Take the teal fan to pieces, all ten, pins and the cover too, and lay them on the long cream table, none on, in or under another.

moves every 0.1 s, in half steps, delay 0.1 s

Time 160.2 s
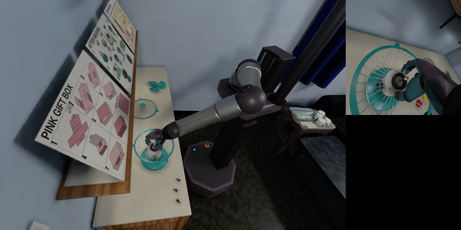C547 R489706384501600499418501557061t515509624i524585625m506585625r490540566l479539559e576593359

R498500499503562502500
R500502500502532501500
R500500503
hold
hold
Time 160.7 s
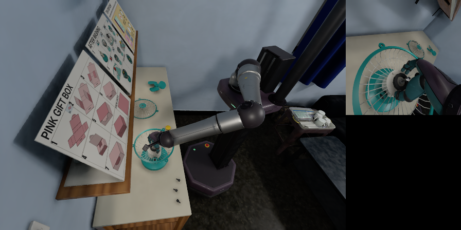C547 R489707383499600500450500587061t515509624i524585625m506585625r490540566l479539559e579605357

hold
hold
hold
R499498502
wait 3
R502498501500498500500t500502500i500497500m500498500
R502498501500494500500t500506500i500493500m500493500
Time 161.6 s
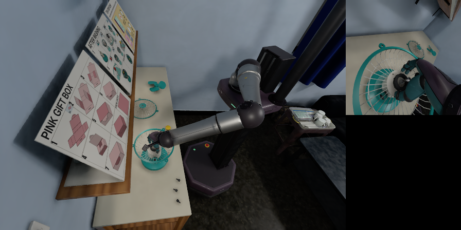C547 R489707383499600500450500587061t515509624i524585625m506585625r490540566l479539559e579606357

R502498501500492500500t500505500i500497500m500498500
R502498501500488500500i500496500m500496500
R502498504500478500500t500499500i500495500m500495500
R502498504500462500500m500495500
R502498504500438500500i500496500m501495500
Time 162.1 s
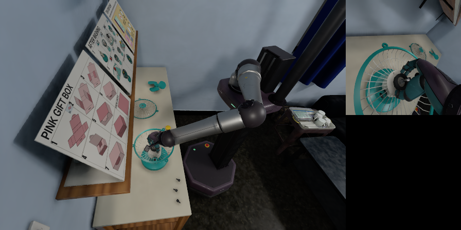C547 R489707383500600500441499581050t515512625i524577625m506578625r490540566l479539559e580604357

R500498503500416500500t500506500i499499500m500499500
R501500506500398500500t501512499i499496500m500497499r500500498l500501498
R502500504500390500500t501518497i499494499m500494498r500500497l501500497
R501498506500386500500
R502496504497384500500t498517498i500492499m500493499r500500497l501501498e348404640
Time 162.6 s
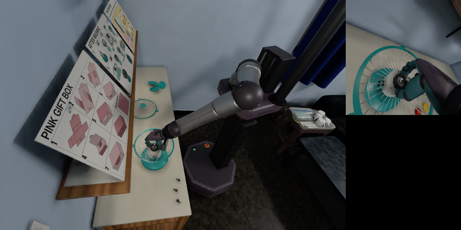C547 R489707383500600501403500526045t517515624i523575625m506575625r490540564l479539557e571588363

R500496503497382500500t497516498r500500497l501500498
R500496503496384499500l500500498
R500496503496392499500m500493498r500500497l500500498
R501496506496400499500
R501496506497408500500r500501497l500501498
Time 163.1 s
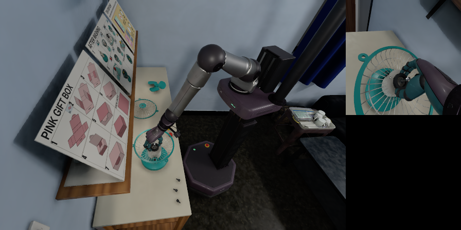C547 R489707382500600500417500444044t516515624i524574625m506575625r490540560l479540554e541572394

R498496506499412502500e456512582
R498496506500412500500e476524530
R499496504500406500500r500501498l500501499
R498496506501398498500
R499496507501406498500
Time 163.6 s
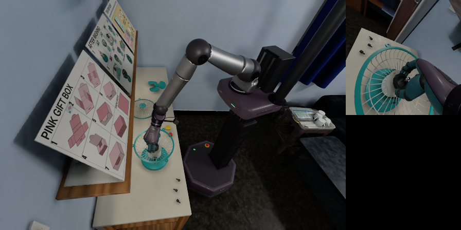C547 R489707382499600499472499404044t515515625i524574625m507575625r490541557l478541552e532575410

R499492507501424498500
R498492506501454498500r500502499l500501499
R498492506
hold
hold
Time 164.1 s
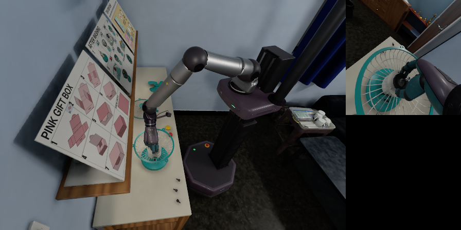C547 R489706382501600500515500401044t515516625i524575626m507576625r490543556l478542551e530581408

R498494506500504500500t500513498
R498496506500510500500t500506499i499496499m500496499
R498496506502522501500t500499500i500501500m500501500
R496496505502538501500t500497500i500503500m500502500
R496496502500568503500t500495500i500504500m500504500
R498498503499592502500t500492500i499509500m500508500r500499502l500499501
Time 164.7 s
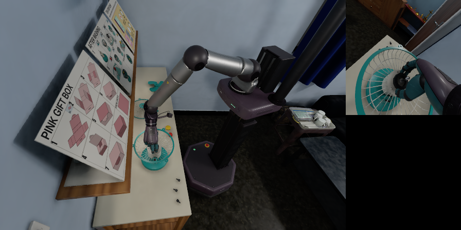C547 R489706383501600500505500400048t515515625i525577626m507578626r490543556l478542551e530580408

R500500503500602500500t500495500m500507500r500498506l501497503
R503500505501598498500i499505500m500504500r500498504l501498506
R506502505501596498500r500497504l501499504e536482439
R506502505501598498500t500501500i500499500r500499505l500500502e565498376
R505500504502602501500l500500502e590512341
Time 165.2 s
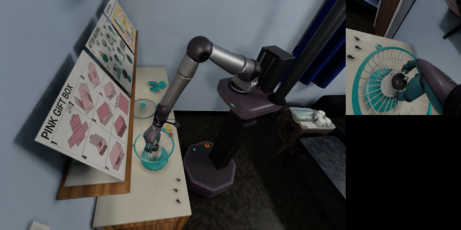C547 R489706383501600499439500421062t515508625i523586626m507585626r490541560l478540555e533572408

R502498501502610501500
R499498502503616502500r500500502
R500498503502620501500l500500502
R502498501502614501500
R502500497500592503500
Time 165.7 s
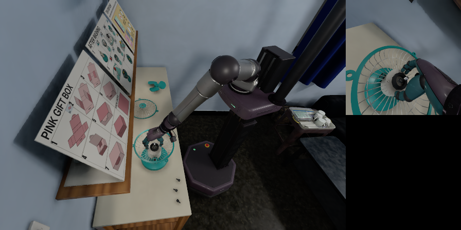C547 R489706384501600500400501492061t515509625i524585626m507585626r490540566l478540558e555576377

R501502496500566503500
R500502497500536503500l501499501
hold
hold
hold
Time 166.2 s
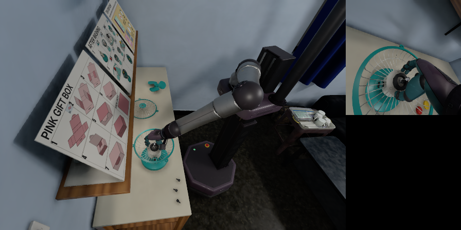C547 R489707383500600499408500538061t515509625i524585626m507585626r490540566l479539560e572588363

R502498501500496500500t500506500i500494500m500493500
R502498501500494500500t500502500i500500499m500499500
R500498503500492500500t501507499i500497499m500496499r500500499l500500499
R500498503500488500500t500504500i500495500m500494500r499500500l500501500
R500498503500476500500t500499500i500495500m500495500l500501500
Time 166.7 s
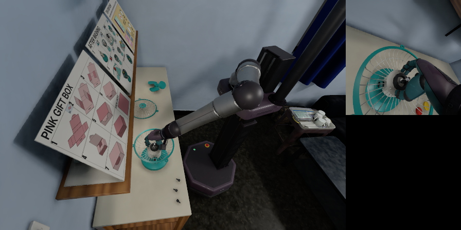C547 R489707383500600499407500536055t515512625i524583625m507582625r490540566l479539560e571587363

R500498503500462500500i500495500m500495500r500500501l500500501
R501498506500438500500t500502500i500499500m500499500e426450561
R501498506500416500500t500509499i500498500m500497499r500500499l500500499
R502498501498396499500t501515498i499495499m499495498r500500497l501500497
R501498498497386500500t501517497i499493499m499493498
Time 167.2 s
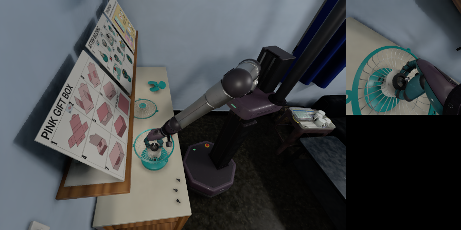C547 R489707383500600501400500502048t515513624i524577625m507576625r490540566l479539560e559579372

R501496498497386500500t500515498r500500497l501500497
R503496500497392500500t500516498i500492499m500493499r500500497
R502494501497402500500i500491499l500500498
R502492501498420499500r500500497l500500498
R500492503498440499500l500500498
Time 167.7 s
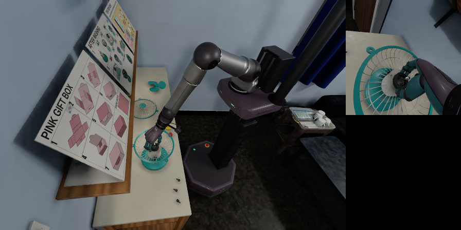C547 R489707383500600500430500429044t515516624i524576625m506575625r490540562l479539556e537573401

R502494504498466499500
Rr500501497l500501498
hold
hold
Rt502516498r500501499l500501498
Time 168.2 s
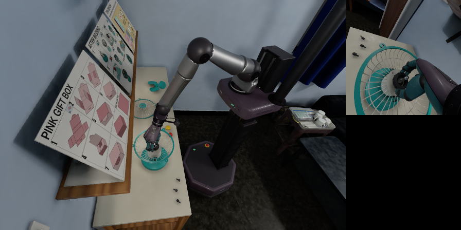C547 R489706383500600500452500412044t515516624i524576625m506574625r490540558l478540553e533573409

hold
R502492501500502500500
R502484501500506500500r499501499
R502472501500512500500
R502460501500518500500
R502450501500520500500
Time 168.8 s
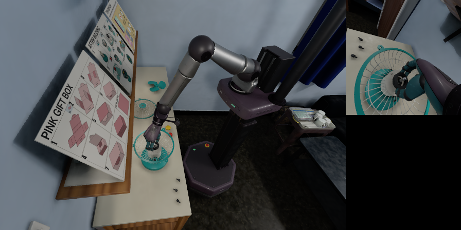C547 R489703383500600500448500415044t515516624i524576625m506574625r490542556l478541551e534571409

R502444501500522500500
R502450501500520500500
R502460501500518500500
R502476501
hold
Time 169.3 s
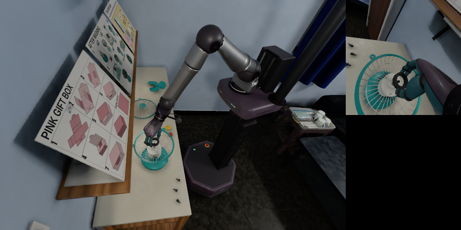C547 R489693383500600499436500424044t515516624i524576625m506574625r490542556l478541551e540562409

hold
R503498502
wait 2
R503494510
R507488521
R511484544
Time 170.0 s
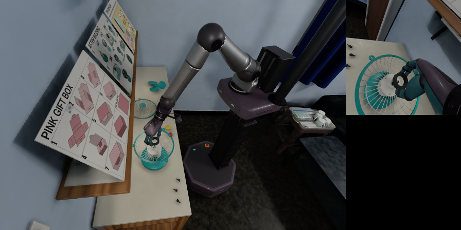C547 R489692383500600500435500424044t515516624i524576625m506574625r490542556l478541551e541560409

R518484568
R524490593
R528496609
R530504620500498500500
R533510623
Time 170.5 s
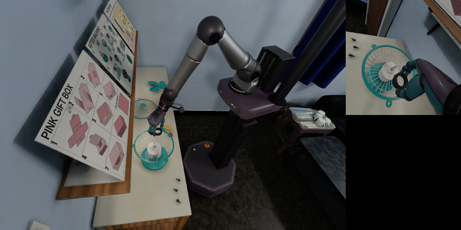C547 R493689401500600500435500424044t515516624i524576625m506574625r490542556l478541551e540556416

R534516624
R533522623500498500500
R531530622
R531538619
R532546614
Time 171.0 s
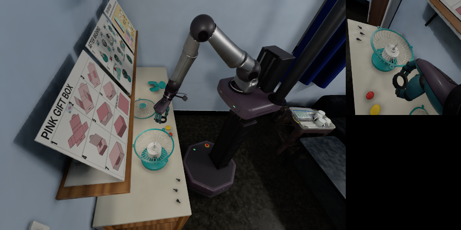C547 R499694427500600500436500423044t515516624i524576625m506574625r490542556l478541551e535559428

R529552612501498498500t503516497i498491498r500501499
R528562606
R527572601
R526584589
R522594579e469602562
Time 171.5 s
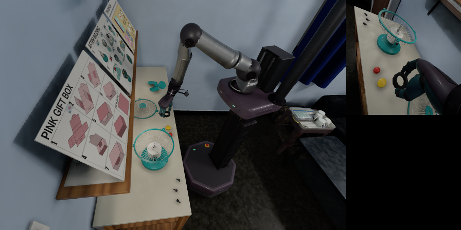C547 R505707451501600500437500423044t517516624i523576625m506574625r490543556l478541551e527572443

R517598562e473608553
R514598547500498500500t500516497i499491499
R509588530
R506576518
R504560508
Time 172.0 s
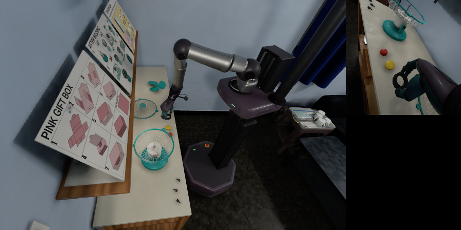C547 R508728463501600499438500422044t516516624i523576625m506574625r490543556l478541551e521594454

R503542502
R503530500
R503522500
R503514500
R501506498
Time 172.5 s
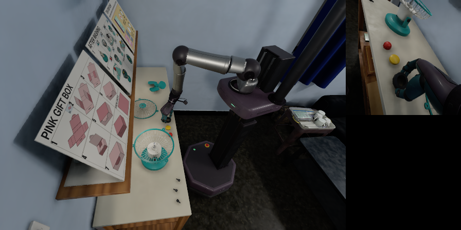C547 R508737463501600500437500422044t516516624i523576625m506574625r490543556l478541551e521603457

Rt500515498m501493498
hold
R503500500
Rt500515498i500492499
Rt500507499i500496499m500497499
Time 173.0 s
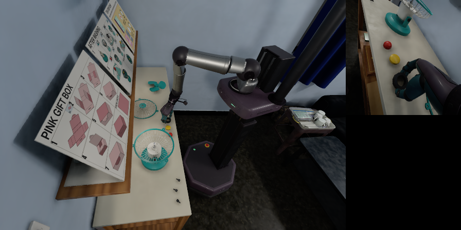C547 R508737463501600500437500422044t515516624i523576625m507574625r490543556l478541551e521604457

R502498501t501500500i500501500m499500500
Rt500498500i499503500m500502500
Rt500496500i499505500m500504500
R501488498t500492500i500509500m500511500r500499502l500499501
R501474498t500494500i501507500m500511500r500499503l500499503
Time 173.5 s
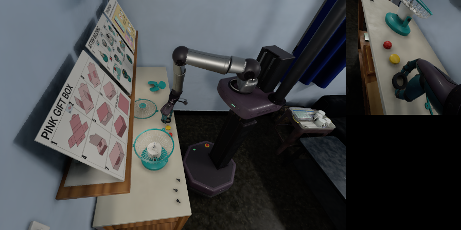C547 R508737463501600500437500422051t515512624i523580625m507577625r490543556l478541551e521604457

R501456498m500507500r500498507l501498506
R500444497r500500505l500500504
R500426487500498500500t500501500r500499503l501500502
R497406475500496500500r500500502l500500502
R495394455503492500500r500500502
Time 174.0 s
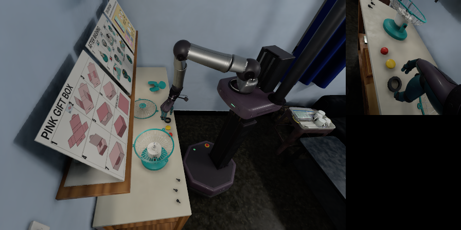C547 R508726462501600500438500422063t515508624i524586625m506586625r490541562l478540556e521595455

R490390436504488498500r500500502
R487398416507484495500r500500502l501500502
R484406404507482495500
R483418392508480496500r500500502
R482426387508478496500l500500501
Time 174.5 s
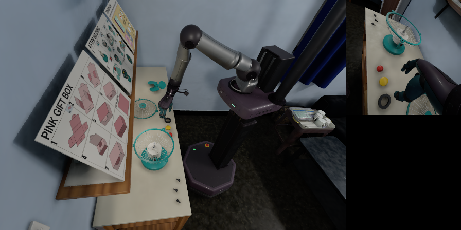C547 R505704446502600504446505416062t515508624i524586625m506586625r490541565l479539559e527572439

R479436381508476496500
R479444379508476496500
R480452374508476496500
R479458371510476497500
R478464370510476497500
